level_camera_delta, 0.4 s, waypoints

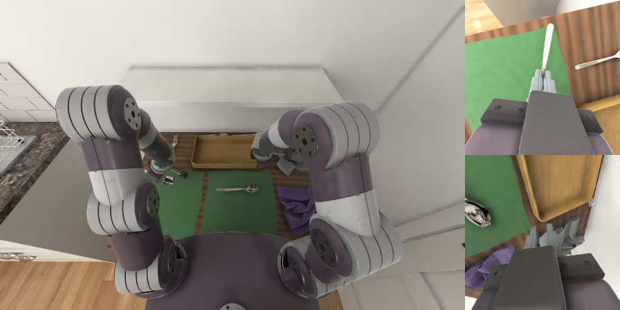R 129 593 437, 15 90 41, 1 -41 91, 18. L -315 623 373, -43 88 19, 41 0 91, 6. Base. Head 0 52. Camera 695, 0 79 61, 100 0 0

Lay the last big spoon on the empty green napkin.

R500500501499499501500 L525510485500469500499 B500500500
